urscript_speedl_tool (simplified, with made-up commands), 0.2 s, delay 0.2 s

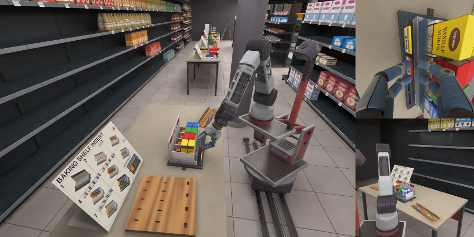R 127 675 870, -46 89 8, -87 -46 17, 12, tips 18 -14 147, 18 14 147, -18 14 147, -18 -14 146. Base. Camera 747, -2 49 87, 100 4 0

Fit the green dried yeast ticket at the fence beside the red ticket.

speedl(in_tool([-0.190, -0.081, -0.061, 0.28, -0.01, 0.14]), a=5)
rq_move(197)
set_thumb([0.000, -0.017, 0.000])
set_index([0.000, 0.015, 0.000])
set_middle([0.000, 0.016, 0.000])
set_ring([0.000, -0.016, 0.000])
set_base([0.000, 0.000, 0.00])
